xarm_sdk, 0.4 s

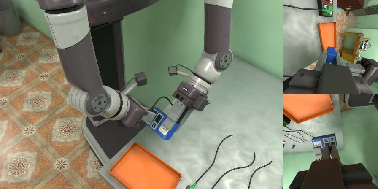R 423 -140 957, 4 66 -75, -99 -6 -11, 10. L 478 -94 929, 13 -74 -66, -6 -67 74, 29. Camera 741 -391 1519, -52 38 -76, 59 81 0
right.set_servo_cartesian([423.5, -139.6, 956.6, -171.4, 40.7, -80.9])
right.set_gripper_position(94)
left.set_servo_cartesian([478.1, -93.6, 928.8, 131.4, -7.7, 3.4])
left.set_gripper_position(265)

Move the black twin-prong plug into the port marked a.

right.set_servo_cartesian([414.6, -134.8, 950.0, -170.6, 41.1, -80.7])
right.set_gripper_position(1)
left.set_servo_cartesian([478.0, -93.6, 929.1, 131.4, -7.7, 3.4])
left.set_gripper_position(176)
